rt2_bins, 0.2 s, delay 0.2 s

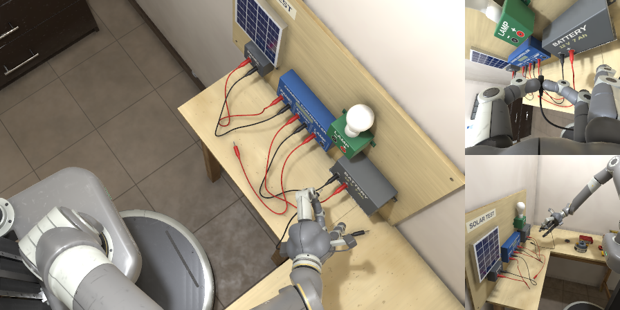R 567 -154 234, 62 63 -47, 9 -65 -75, 3, tips 0 -16 159, 30 107 171, 0 10 161, -30 94 176. Base. Camera 272 -275 1388, 15 26 -95, 85 -52 0

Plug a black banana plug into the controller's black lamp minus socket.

0 131 153 121 154 128 120 255 128 126 129 128 128 128 128 131 130 128 130 127 128 128 128
